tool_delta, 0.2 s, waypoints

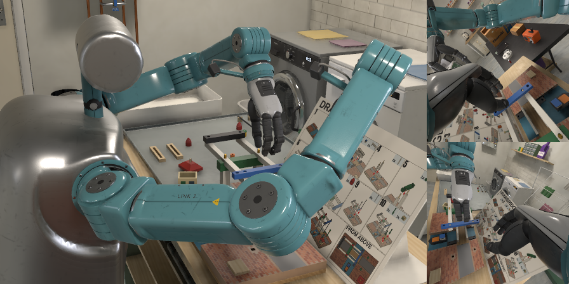R 216 380 903, -35 93 15, 39 0 92, 32, tips 15 23 124, 21 70 125, 4 70 125. L 108 439 1010, 1 100 -1, -37 2 93, 27, tips 15 -26 124, 21 -68 125, 4 -68 125. Base. Camera 673, 0 39 92, 100 -1 0

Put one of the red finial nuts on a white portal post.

R500500500500500500499t500500500i500499500m500500500 L491524477500500489494t500496500i500501500m500502499 B500501500
